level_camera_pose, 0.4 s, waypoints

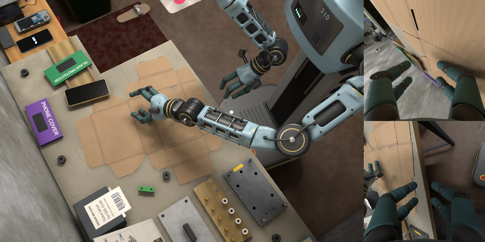R 219 1059 562, -52 83 -20, 78 56 29, 26, tips 19 -21 131, 19 21 131, -19 21 131, -19 -21 131. L -94 1068 512, -79 50 36, 8 65 -75, 49, tips 18 32 131, 19 -33 131, -19 -33 131, -19 33 131. Base. Camera 1114, 5 92 39, 100 -5 0
R555765390448583480578556529026t500500500i500500500m500500500r500500500 L476767378421550536508565425049t500500500i500500500m500500500r500500500 B500500500

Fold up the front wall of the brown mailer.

R555765391 L483768367454589506541528413050t500502501
